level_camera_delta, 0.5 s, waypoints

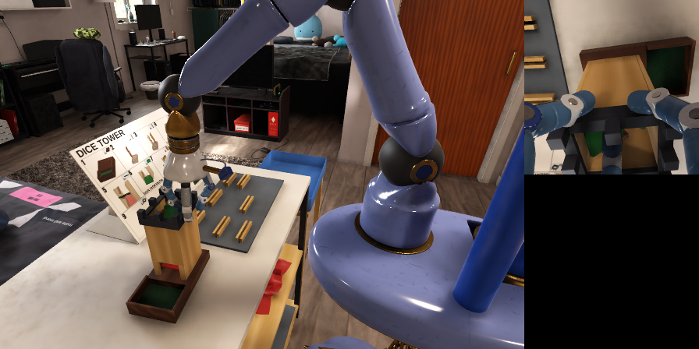R -162 397 556, -6 100 3, -77 -3 -64, 32, tips 0 -24 147, 21 12 146, -21 12 147. Base. Camera 594, 0 49 87, 100 0 0

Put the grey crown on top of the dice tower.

R507446500500500500499t500500500i499500500m500500500
